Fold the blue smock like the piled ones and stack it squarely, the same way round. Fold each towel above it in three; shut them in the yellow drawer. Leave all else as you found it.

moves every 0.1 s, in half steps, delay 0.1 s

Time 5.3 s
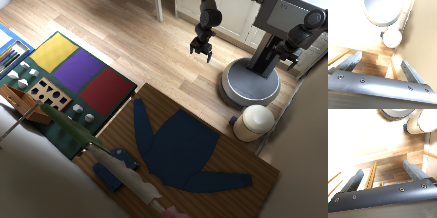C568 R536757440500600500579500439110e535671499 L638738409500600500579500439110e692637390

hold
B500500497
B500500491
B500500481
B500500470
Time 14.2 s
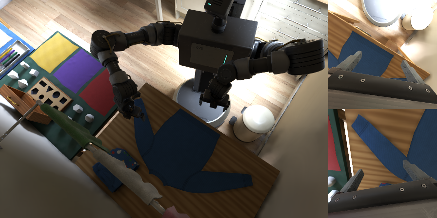C568 R438757344500600500595500468110e418671399 L544738348500600500595500468110e602638348

B502500498
B509500488
B521499470
R496502498 B533498448
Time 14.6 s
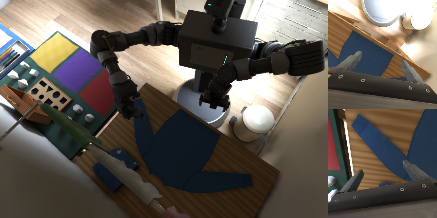C568 R437756343500600500594500467110e417671399 L543738347500600500594500467110e601638346

R492506497 L493504493 B543497431
L490502497 B549496424
B549496425
B544496432
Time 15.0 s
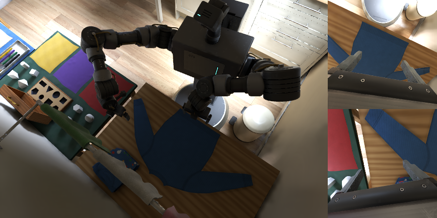C568 R414757349500600500587500451110e406671406 L518738333500600500587500451110e579638326

B537497444
B524498462
B512498482
R506496501 L508498503
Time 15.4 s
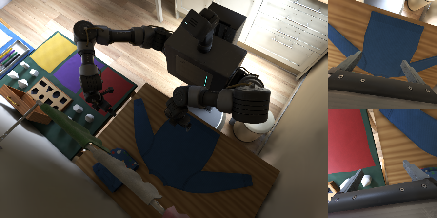C568 R397757357500600500580500440110e396671416 L498738327501600500580500440110e555638309

hold
hold
hold
hold
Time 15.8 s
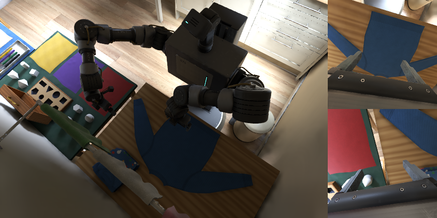C568 R398757357500600500580500439110e396671416 L500738327500600500580500440110e554638309

hold
R502498500
hold
hold
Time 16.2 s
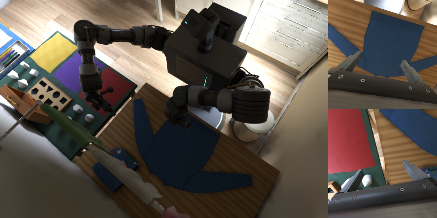C568 R398757357500600500580500440110e396671416 L499738327500600500580500440110e554638309

hold
R500496500 L500496500 B500500500
R500486500e500486500 L500486500e500486500
R500470500e500470500 L500470500e500470500
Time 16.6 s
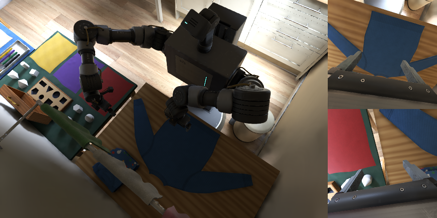C568 R397756357500600500580500440110e396671416 L499738327500600500580500440110e554637309

R500456500e500458500 L500456500e500458500
R502446500e502452502 L502446500e506452503
R502446500e502450502 L502446500e506452503
R500450500e502452500 L500452500e502454500
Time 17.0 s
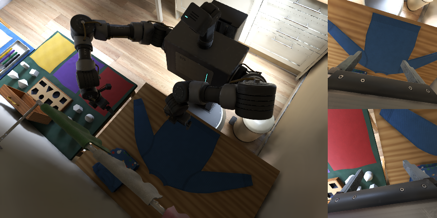C568 R397749356500600500580500440110e396664416 L499730327500600500580500440110e555630309

R500458500e500458500 L500458500e498458500
R500460500e500460500 L500460500e498458500
R500460500e498458500 L500460500e498458500
R500458500e500458500 L500458500e498458500
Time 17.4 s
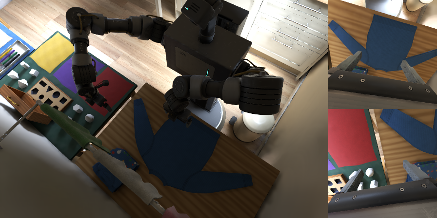C568 R398738356500600500580500440110e396654416 L499719327500600500580500440110e555621309

R500456500e500458500 L502456500e500458500
R500456500e500458500 L502456500e500458500
R500462500e498458500 L500462500e496458498
R500472500e496464500 L500472500e491464495
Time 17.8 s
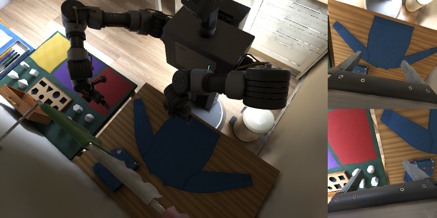C568 R397729356500600500580500440110e396646416 L499710327500600500580500440110e555612309

Le492480497
hold
hold
hold
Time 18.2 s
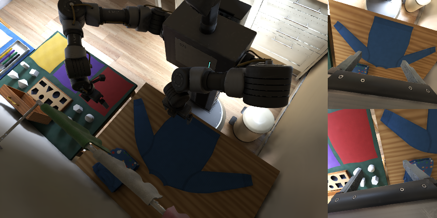C568 R397727357500600500580500440110e395641416 L499708327500600500580500440110e554608308

hold
hold
R502506496495490505500 L511508491500486500500
R503512494490480513500 L521516480500472500500
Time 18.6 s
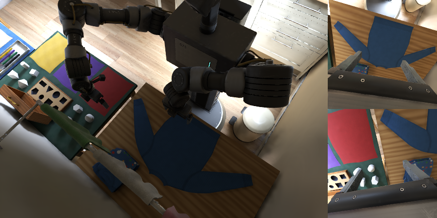C568 R397727356500600500580500440110e395641416 L500708327500600500580500440110e554608308

R505516491488474517500 L528522473500464500500
R505516491488474517500 L528522471500464500500
R505516491488474517500 L530522473500464500500
R503516492488474517500 L528522473500466500500
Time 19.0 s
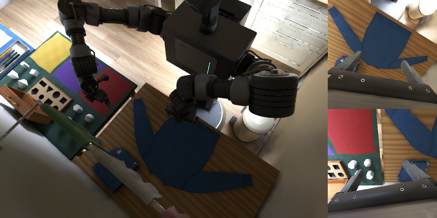C568 R398730355489599491589505455110e394642418 L505713322500600500592500462110e557610304

R503516490488474517500 L527520475500466500500
R505516491488472517500 L528522473500464500500e520510482
R505516491490474515500 L528522473500464500500
R505516491490474515500 L528522473500464500500
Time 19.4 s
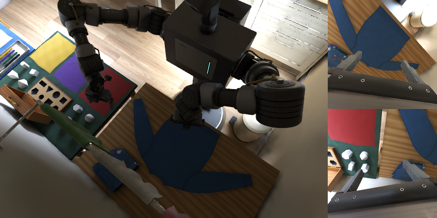C568 R399734353481596480595513472110e393644419 L510717316500600500599500486110e561613299

R505516491488474517500e495508507 L525520475500466500500
R505516491488474517500 L528522473498466500500
R505514491488474517500 L527520475498466500500e524524471
R505514491488474517500 L527520475500464500500e527534463
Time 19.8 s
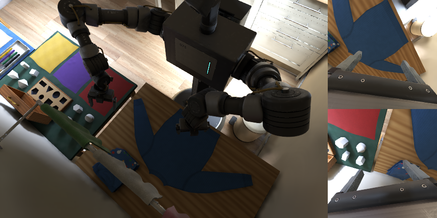C568 R400737351475591468597522488110e392646421 L516722311500600500599500510110e565616295

R505516491488474517500 L528522473500464500500
R505514489488474515500 L528522473500466500500
R507516491488474515500 L528522473500466500500e528530471
R507512493488474515500 L525520477500466500500e528538467
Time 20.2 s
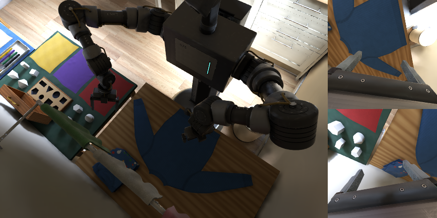C568 R401740349472585456594533503110e390651423 L521726306500600500594500534110e571622288

R504508497493484511500 L516514484500478500500e519528476
R502502496 Le507510493
hold
hold
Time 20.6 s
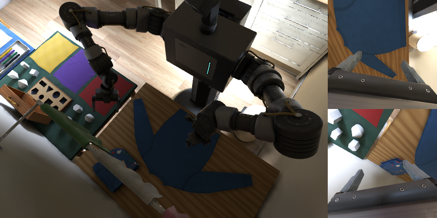C568 R402742348471581450591539511110e388655425 L524728303500600500589500546110e575627284

L500498502
hold
R500498500498500500500
R499482494489498507500
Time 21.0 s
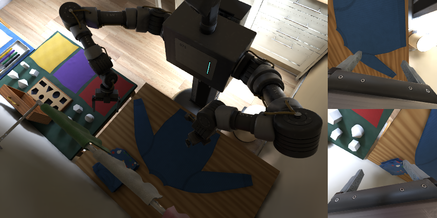C568 R402742348471581450592539510110e388655425 L524728303500600500589500546110e575627284

R499466490478496511500
R500454486472496515500
R500454486470496514500
R500454486470494516500
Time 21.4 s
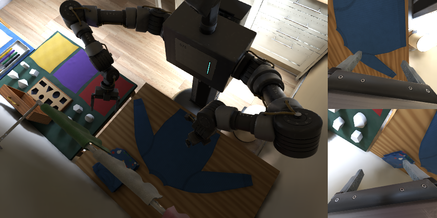C568 R402735345467571438588547506110e387657430 L524728303500600500589500546110e575627284

R500454486470496516500
R500452486470496516500
R502452486470496514500
R501452488470494514500
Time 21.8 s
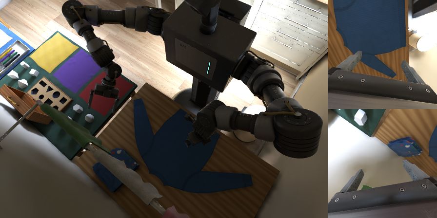C568 R402725342462552424582557498110e385662438 L524728303500600500589500546110e575627284

R504452486470494516500
R501452488470496516500
R501450488470496516500
R501448488470496516500
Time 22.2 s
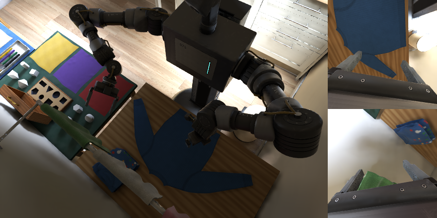C568 R402716340460531414576564488110e384678449 L524728303500600500589500546110e575627284

R499446490470496516500e514594518
R497448490470496516500
R497450492470496516500
R499468494478498511500
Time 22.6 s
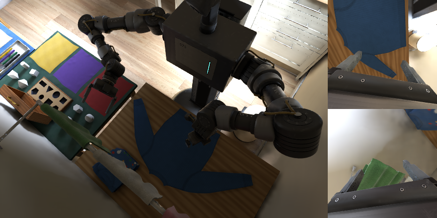C568 R402706338460510409569569477110e386697453 L524728303500600500589500546110e575627284

hold
hold
hold
hold
